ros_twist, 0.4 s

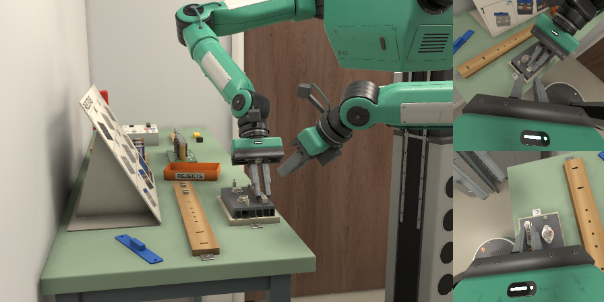R 494 107 57, 16 54 -82, 96 -29 0, 11. L 478 185 125, 27 -68 -68, -93 -38 1, 22. Base. Camera 1067 1077 388, -44 -87 -21, -89 45 -1

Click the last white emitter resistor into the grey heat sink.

right_twist: {linear: {x: 0.001, y: 0.000, z: 0.003}, angular: {x: 0.00, y: 0.00, z: 0.00}}
right_gripper: {position: 0.000}
left_twist: {linear: {x: 0.000, y: 0.000, z: 0.000}, angular: {x: 0.00, y: 0.00, z: 0.00}}
left_gripper: {position: 0.022}
cmd_vel: {linear: {x: 0.000, y: 0.000}, angular: {z: 0.000}}
